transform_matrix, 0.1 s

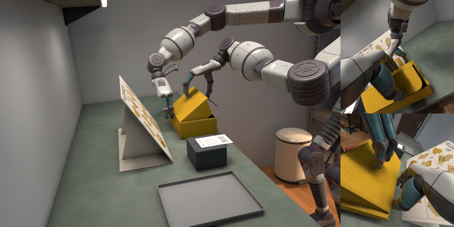R 846 -193 73, -9 0 -100, 16 99 -1, 52, tips 20 22 154, 29 94 155, 6 94 154. L 706 -175 152, 19 -2 -98, -98 5 -19, 81, tips 22 -7 153, 30 -108 155, 6 -108 155. Base. Camera 1119 1006 489, -21 -92 -32, -97 25 -8
right matrix: -0.983 0.165 -0.087 0.846 0.165 0.986 0.005 -0.193 0.086 -0.010 -0.996 0.073; gripper: 0.052; thumb: 0.020 0.022 0.154; index: 0.029 0.094 0.155; middle: 0.006 0.094 0.154
left matrix: -0.055 -0.979 0.194 0.706 -0.998 0.052 -0.017 -0.175 0.007 -0.195 -0.981 0.152; gripper: 0.081; thumb: 0.022 -0.007 0.153; index: 0.030 -0.108 0.155; middle: 0.006 -0.108 0.155
base: 0.000 0.000 0.000

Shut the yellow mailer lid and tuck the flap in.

right matrix: -0.983 0.164 -0.088 0.846 0.164 0.986 0.005 -0.194 0.088 -0.010 -0.996 0.072; thumb: 0.022 0.021 0.154; index: 0.030 0.094 0.155
left matrix: -0.052 -0.981 0.189 0.722 -0.999 0.050 -0.016 -0.176 0.006 -0.190 -0.982 0.139; gripper: 0.078; thumb: 0.021 -0.009 0.153; index: 0.030 -0.107 0.155; middle: 0.006 -0.107 0.155
